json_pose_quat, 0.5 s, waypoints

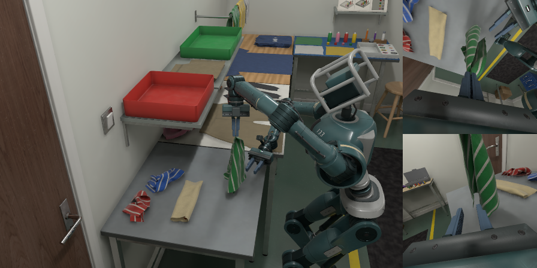R 393 51 88, 33 93 -19, 94 -34 -2, 30. L 461 119 313, -7 33 -94, -98 -18 1, 2. Base. Camera 267 1436 1095, 22 -83 -51, -97 -24 -3
{"right": {"position": [0.393, 0.051, 0.088], "rotation": [0.372, -0.633, -0.439, -0.517], "gripper": 0.030}, "left": {"position": [0.461, 0.119, 0.313], "rotation": [0.108, -0.756, 0.631, 0.134], "gripper": 0.002}, "base": [0.000, 0.000, 0.000]}

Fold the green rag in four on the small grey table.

{"right": {"position": [0.410, 0.081, 0.082], "rotation": [0.371, -0.631, -0.440, -0.521], "gripper": 0.028}, "left": {"gripper": 0.003}}
